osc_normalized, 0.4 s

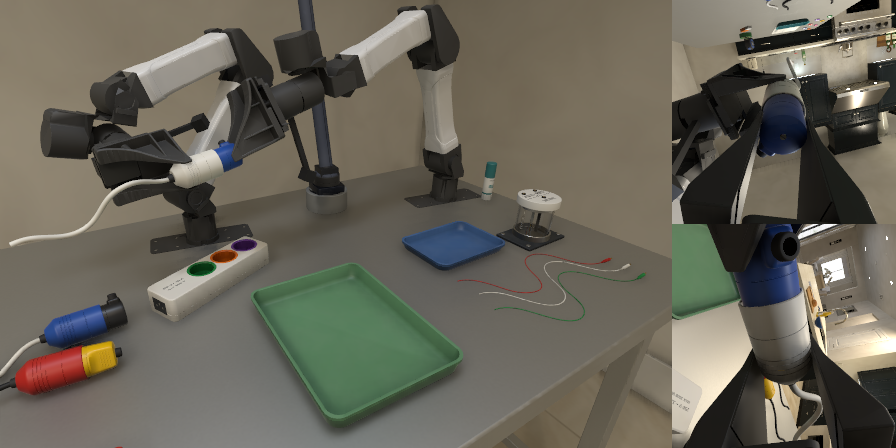R 254 -314 202, 92 36 -14, 18 -7 98, 41. L 230 -242 211, 34 -91 -24, 90 24 37, 35. Camera 856 -334 386, -83 35 -43, 38 92 0

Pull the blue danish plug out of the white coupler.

[0.062, -0.444, -0.257, -0.497, 0.224, -0.323, 0.18, -0.005, 0.251, 0.150, 0.075, -0.007, 0.089, 0.32]
